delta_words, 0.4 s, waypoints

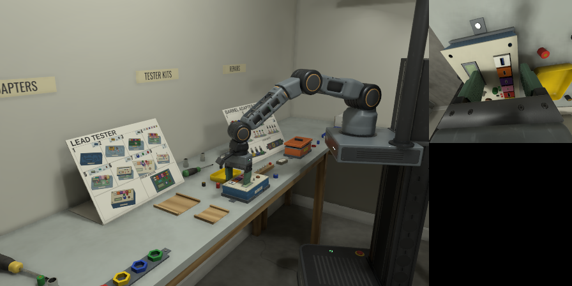R 90 480 1161, -1 100 -1, -81 0 58, 71. Base. Camera 540, 0 28 96, 100 1 0

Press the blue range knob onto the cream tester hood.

R right 8 up 16 away 7 open 9 B500500500
